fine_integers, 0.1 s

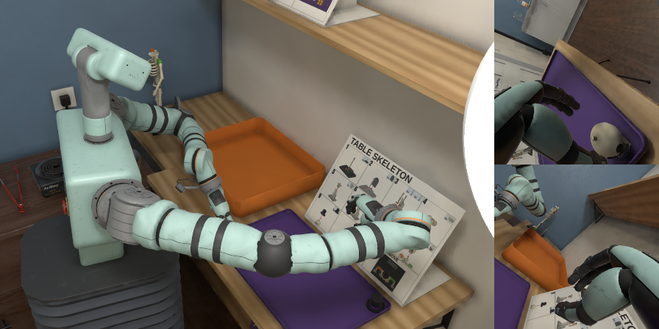R 557 -301 263, 0 50 -87, 0 87 50, 25, tips 13 21 105, 17 58 105, 4 58 105. L 322 -32 84, 25 4 -97, -15 99 1, 65, tips 12 -1 105, 17 -78 106, 3 -78 105. Base. Camera -21 -1072 1059, 30 76 -57, 94 -35 2
55723,-30060,26281,18,-30329,-8140,2523,1277,2054,10479,1736,5824,10514,376,5849,10538,32205,-3190,8443,-2149,28787,370,6488,1247,-62,10474,1729,-7788,10563,339,-7831,10529,0,0,0

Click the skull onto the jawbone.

55729,-30025,26288,19,-30334,-8123,2514,1290,2041,10481,1733,5823,10516,379,5852,10534,32975,-3068,5810,-2141,28779,361,6501,1249,-62,10474,1727,-7802,10561,340,-7844,10530,4,-24,-5
